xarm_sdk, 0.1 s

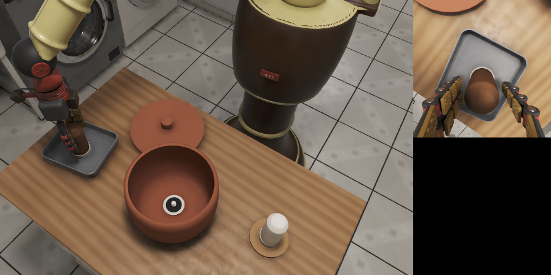R 653 -403 86, 0 0 -100, 85 53 0, 68. Camera 989 115 864, -52 -21 -83, -42 91 4
arm.set_servo_cartesian([653.1, -403.3, 86.1, -179.8, -0.2, 121.9])
arm.set_gripper_position(440)

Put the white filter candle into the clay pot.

arm.set_servo_cartesian([652.9, -403.0, 85.8, -179.9, -0.2, 121.9])
arm.set_gripper_position(439)
